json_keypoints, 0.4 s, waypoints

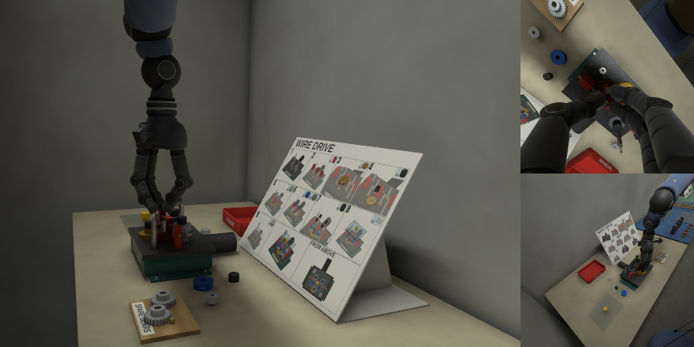R 547 -164 134, 0 -1 -100, -64 77 -1, 5, tips 0 -14 176, 15 13 178, -15 13 178. Camera 341 -1028 323, 44 89 -14, 90 -44 3
{"arm": {"points": [546.8, -162.7, 254.4, 555.2, -173.4, 134.6, 539.5, -154.4, 134.3], "thumb": [0.0, -14.0, 175.8], "index": [15.2, 13.0, 177.7], "middle": [-15.2, 13.3, 177.6]}}

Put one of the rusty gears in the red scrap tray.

{"arm": {"points": [547.7, -163.5, 247.6, 556.5, -174.0, 127.7, 540.1, -154.3, 127.5], "thumb": [0.0, -14.7, 176.0], "index": [15.2, 13.4, 177.9], "middle": [-15.2, 13.2, 177.8]}}
